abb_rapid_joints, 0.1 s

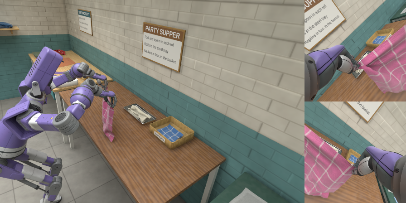R joints 145 51 -84 114 70 -79 57, 559 -146 307, 22 -1 -97, 97 14 22, 0, tips 12 41 125, 19 50 125, 4 53 127, -12 47 121. L joints 127 47 -62 114 62 -90 52, 559 137 308, 23 -1 -97, -96 14 -23, 0, tips 14 -49 123, 22 -54 127, 3 -47 126, -13 -47 121. Torso joints 341. Base. Camera 346 -1264 937, 37 80 -46, 92 -38 7
T_ROB_R: MoveAbsJ [144.7,50.9,-84.2,114.0,69.9,-78.9,56.8], vmax, fine, tool0;
T_ROB_R: g_MoveTo 0.0;
T_ROB_R: Set_thumb [12.4,40.6,125.1];
T_ROB_R: Set_index [19.2,50.1,125.4];
T_ROB_R: Set_middle [4.0,52.7,127.0];
T_ROB_R: Set_ring [-12.3,47.2,121.4];
T_ROB_L: MoveAbsJ [126.9,46.6,-62.0,114.3,62.4,-90.3,52.5], vmax, fine, tool0;
T_ROB_L: g_MoveTo 0.0;
T_ROB_L: Set_thumb [14.4,-48.7,122.7];
T_ROB_L: Set_index [22.4,-54.1,126.8];
T_ROB_L: Set_middle [3.4,-47.0,125.5];
T_ROB_L: Set_ring [-13.0,-46.7,121.4];
Set_torso [340.7];
Set_base [0.0,0.0,0.0];

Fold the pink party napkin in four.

T_ROB_R: MoveAbsJ [141.9,48.1,-85.0,107.3,69.4,-76.5,53.4], vmax, fine, tool0;
T_ROB_R: g_MoveTo 0.1;
T_ROB_R: Set_thumb [17.4,65.8,114.8];
T_ROB_R: Set_index [19.9,35.6,119.1];
T_ROB_R: Set_middle [4.7,43.2,121.5];
T_ROB_R: Set_ring [-12.2,48.0,121.9];
T_ROB_L: MoveAbsJ [125.3,43.9,-63.2,107.1,61.5,-87.8,48.8], vmax, fine, tool0;
T_ROB_L: Set_thumb [17.9,-65.2,114.9];
T_ROB_L: Set_index [19.5,-36.9,119.9];
T_ROB_L: Set_middle [4.6,-40.4,121.9];
T_ROB_L: Set_ring [-13.0,-47.5,121.4];
